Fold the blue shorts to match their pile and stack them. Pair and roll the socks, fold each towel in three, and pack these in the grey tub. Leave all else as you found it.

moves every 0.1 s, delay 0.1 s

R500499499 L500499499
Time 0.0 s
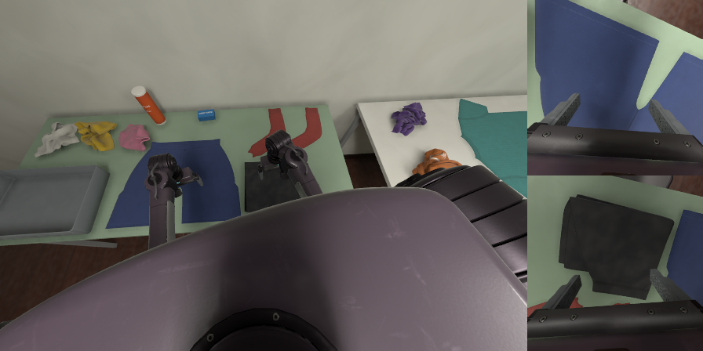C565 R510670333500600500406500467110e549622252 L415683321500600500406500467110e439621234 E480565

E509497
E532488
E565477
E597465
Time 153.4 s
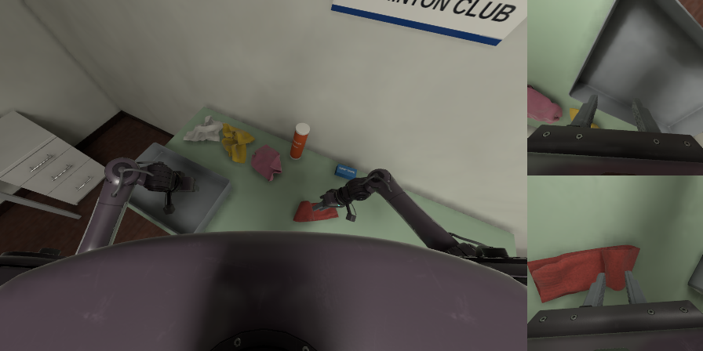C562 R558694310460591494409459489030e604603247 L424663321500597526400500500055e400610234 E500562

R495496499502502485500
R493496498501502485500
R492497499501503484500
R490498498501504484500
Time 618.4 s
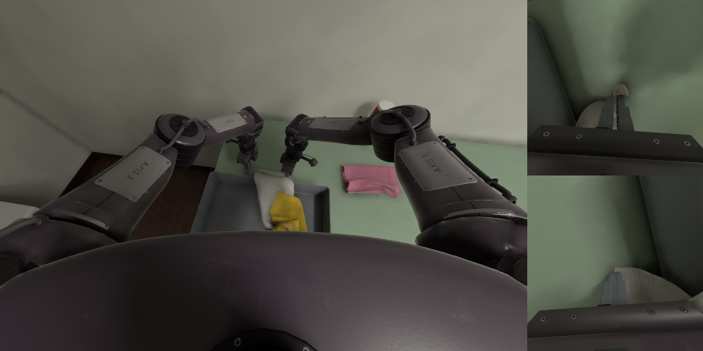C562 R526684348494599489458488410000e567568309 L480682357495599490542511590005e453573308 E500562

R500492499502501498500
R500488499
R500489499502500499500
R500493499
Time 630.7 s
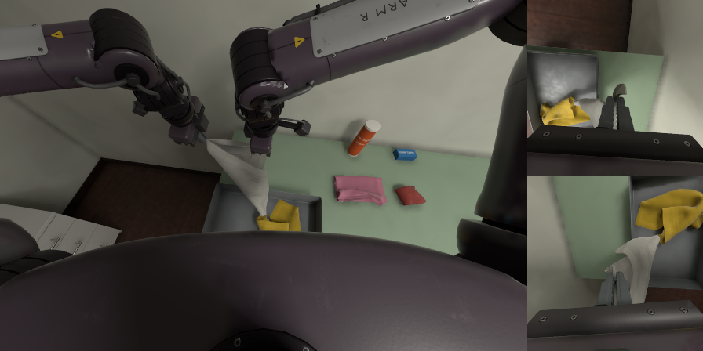C562 R499603329505597526484526405004e563506300 L452603336505597525516474595004e387521281 E500562

R496479490e495482488 L495479491e498486488
R498485493e498490493 L496486493e499493493
R500492496 L498493497e500497498
L500497500
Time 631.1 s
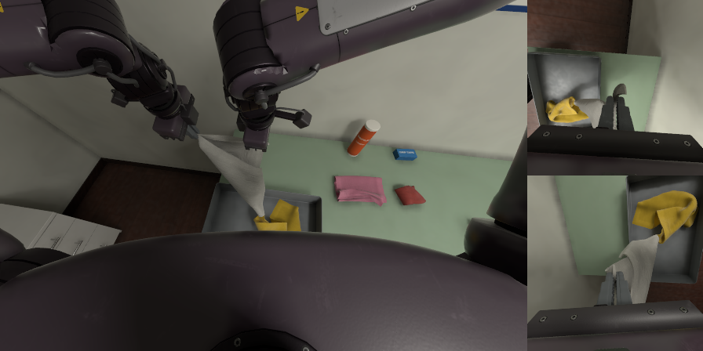C562 R497595326505596526484526405004e562501296 L450595333505597526515474595004e386517277 E500562

hold
hold
hold
hold
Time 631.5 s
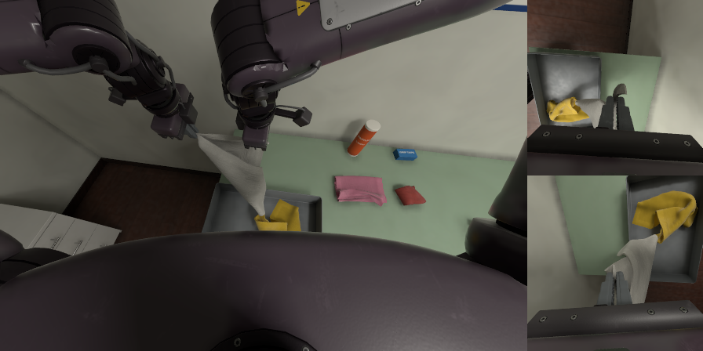C562 R497595326505597526484526405004e562501296 L450594333504597525515474595004e386517276 E500562

hold
hold
hold
hold
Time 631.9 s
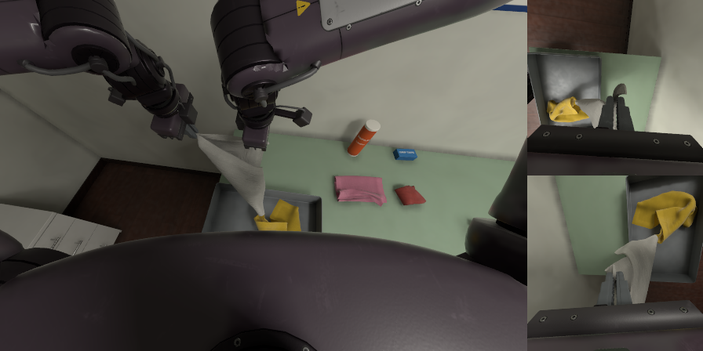C562 R497594326505597526484526405004e562501296 L450594333504597525515474595004e386517277 E500562

hold
hold
hold
hold
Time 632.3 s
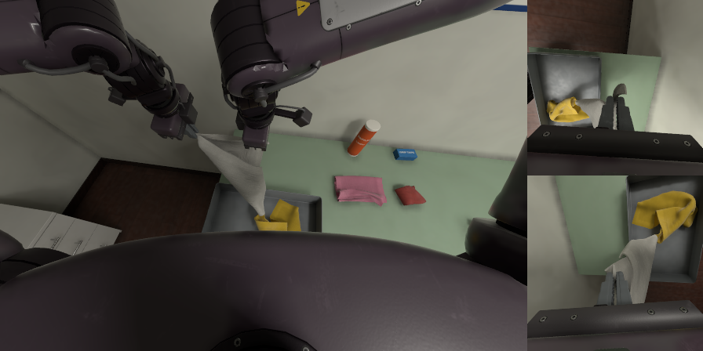C562 R497595326505597526484526405004e562501296 L450594333504597525515474595004e386517277 E500562

hold
hold
hold
hold
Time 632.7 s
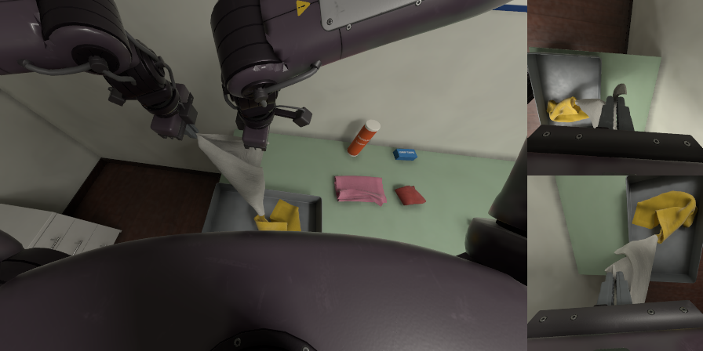C562 R497594326505597526484526405004e562501296 L450594333504597525515474595004e386517277 E500562

hold
hold
hold
hold
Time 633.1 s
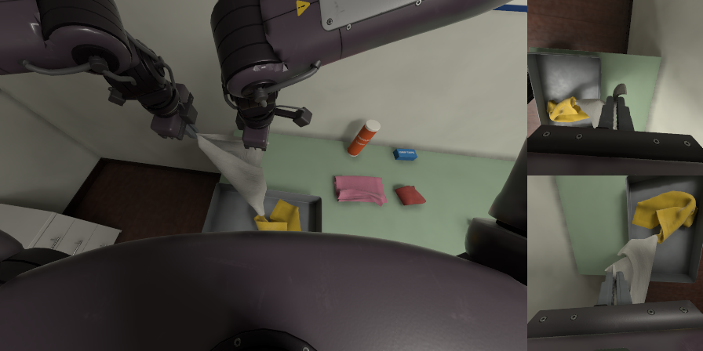C562 R497594326505597526484526405004e562501296 L450594333504597525515474595004e386517277 E500562

hold
hold
hold
hold
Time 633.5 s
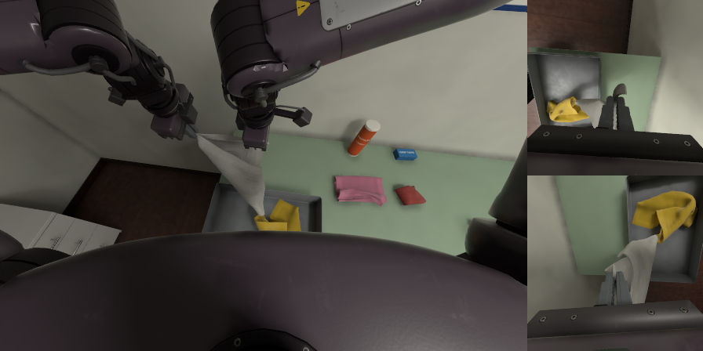C562 R497594326505597526484526405004e562501296 L450594333504597525515474595004e386517277 E500562

hold
hold
hold
hold
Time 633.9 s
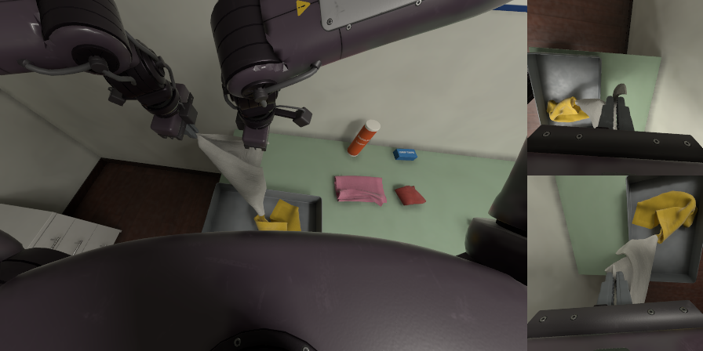C562 R497594326505597526484526405004e562501296 L450594333504597525515474595004e386517277 E500562

R500500492498503500500 L499499499498503501500
R497500485496507501500 L498499499496507501500
R494500478494511502500e492498500 L497500498494511502500
R493500473492514502500e491494497 L497500497493514503500
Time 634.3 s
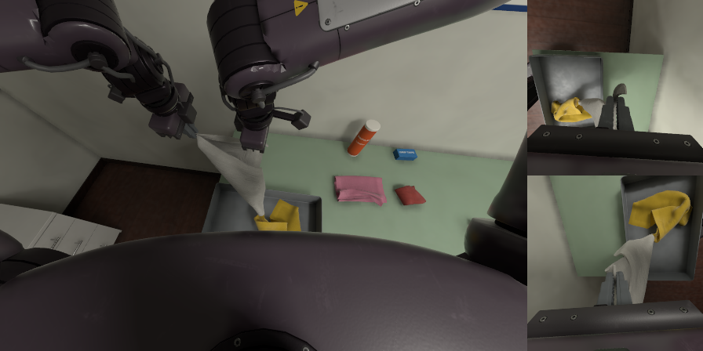C562 R496595322505597522477522405004e561500296 L450594332506598521523478595004e386517277 E500562

R492499471492515502500e493498499 L497499497493515503500e509490505
R491499470492515503500e496504503 L498499496493515504500e513485505
R491500471492515504500 L499499496493515505500e514486508
R491500472492515504500 L500499496493514505500e515490510
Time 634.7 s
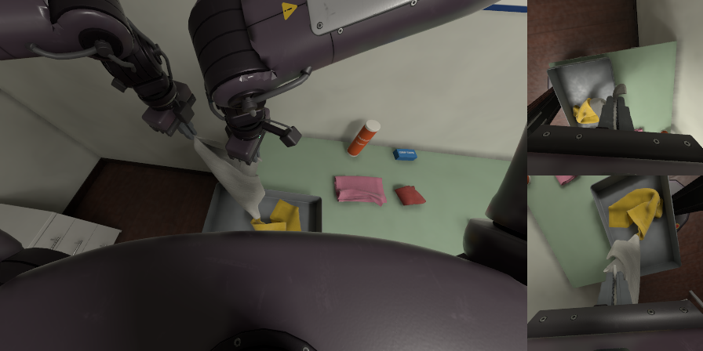C562 R492594310504599510456511411004e559501296 L449594331505599510544489589004e390512279 E500562

R490499472492514504500 L500499496493514505500e515491510
R489499472492514505500 L500499495493515505500e519487510
R488499472492515505500 L500498494493515506500e522482509
R487499472492515505500 L501498494494515507500e524484510
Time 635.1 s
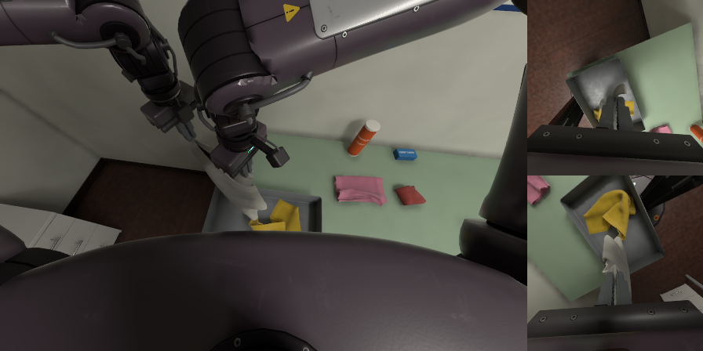C562 R486594299498600499438499422004e560505299 L449594329499600498562502578005e397507281 E500562

R486499472493515506500 L503498494494515507500e524487510
R486499474493515507500e504520512 L504498494494514506500e526486509
R489499479494512505500e503518511 L503499495496512505500e523485506
R493499485496508504500 L502499497497509504500e519489504
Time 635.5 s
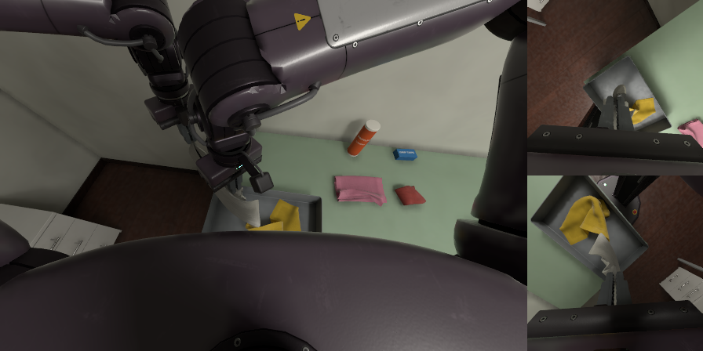C562 R480594289489599492423486438004e561511303 L450594326489599491577514563005e405501284 E500562

R496500490 L501499498
L501499499500501501500
hold
hold
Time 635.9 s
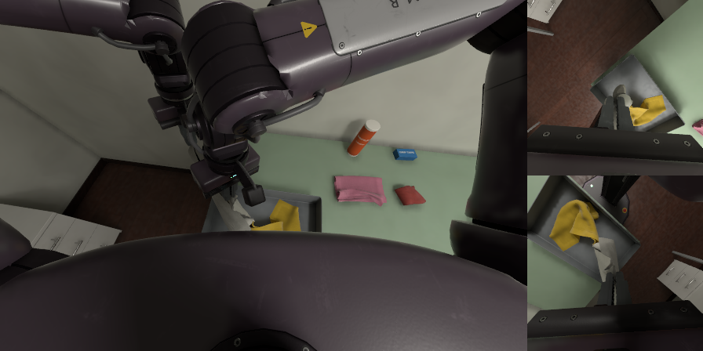C562 R478594287486599491420483442004e561512304 L450594325486599490580517558005e407499284 E500562

hold
hold
hold
hold
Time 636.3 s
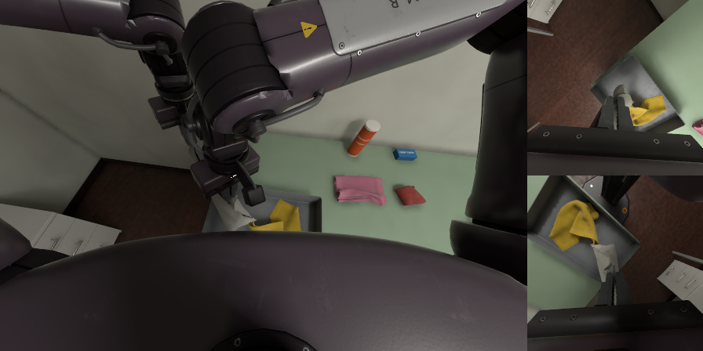C562 R478594287486599491421483442004e561512304 L450594325486599490580517558005e407499284 E500562

hold
hold
hold
hold
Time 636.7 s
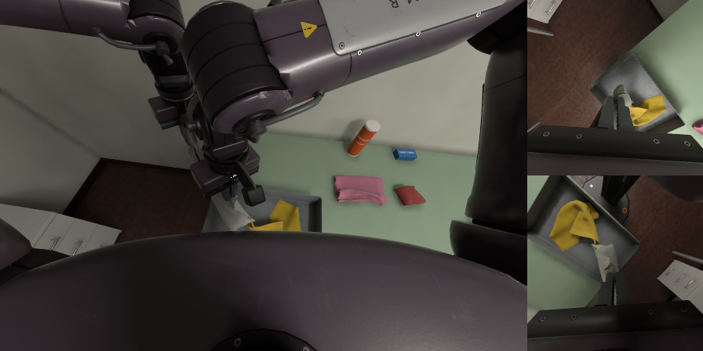C562 R478594287486599491421483442004e561512304 L450594325486599490580517558005e407499284 E500562

hold
hold
hold
hold
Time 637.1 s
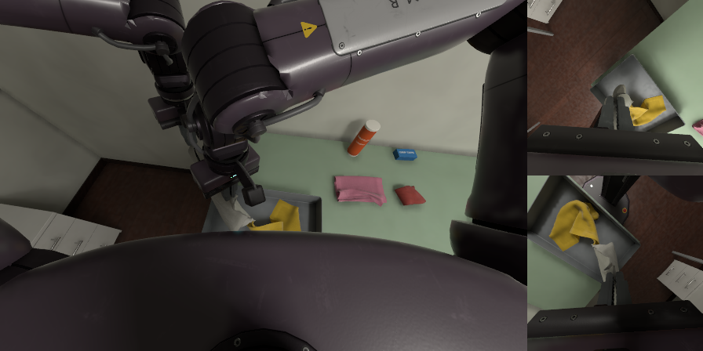C562 R478594287486599490421483442004e561512304 L450594325486599490580517558005e407499284 E500562

hold
hold
hold
hold
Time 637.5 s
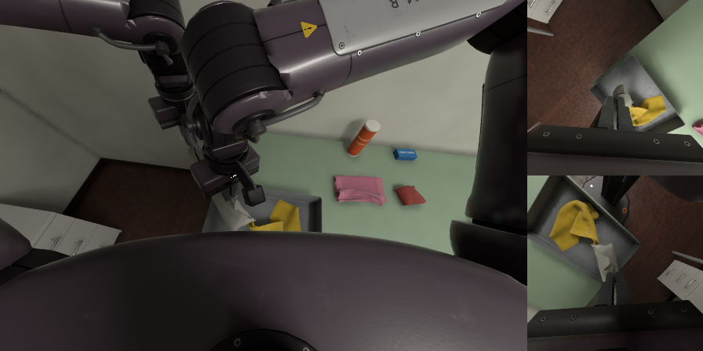C562 R478594287486599491421483442004e561512304 L450594325486599490580517558005e407499284 E500562

hold
hold
hold
hold
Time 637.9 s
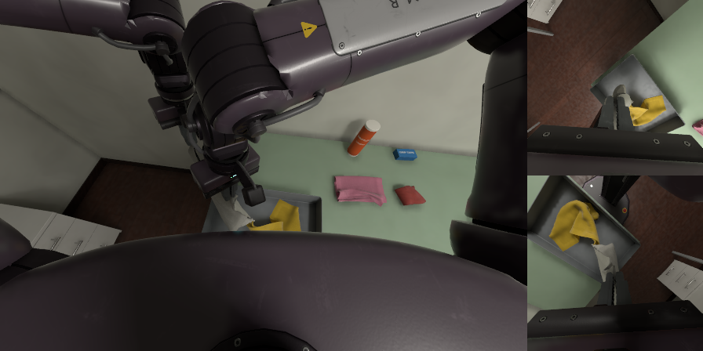C562 R478594287486599491421483442004e561512304 L450594325486599490580517558005e407499284 E500562

hold
hold
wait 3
R503499499499497499500 L499498498501497500500
R506499500500493499500 L497498495501493500500
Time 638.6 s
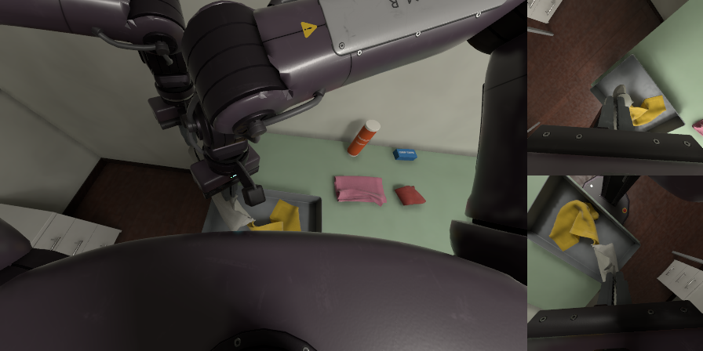C562 R479594287487599490421483440004e561512303 L449594325487599490579517559005e406500284 E500562

R508498501501489499500 L494498492502489499500
R510498502501487498500 L493497490503486498500
R511498503501486497500 L493497489503485498500
R511498504502485498500 L494497489502485499500
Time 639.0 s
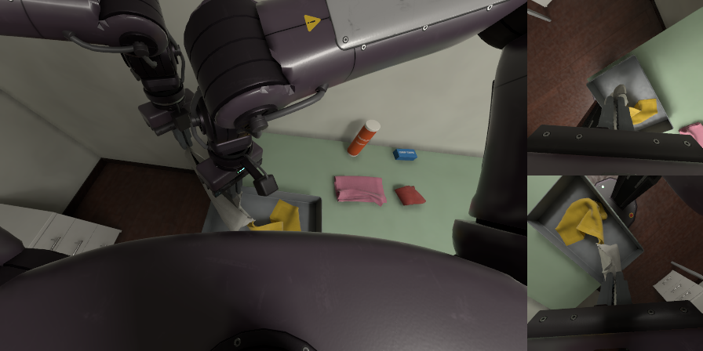C562 R482593289491599490433487427004e562510302 L447593321492599491567512574004e399502279 E500562

R511497506502485498500 L496497490502485499500
R511497507501485498500 L498496490503485499500e489503490
R510497507502485498500 L498496490503485499500e489502489
R510497507502485498500 L499496489503485499500
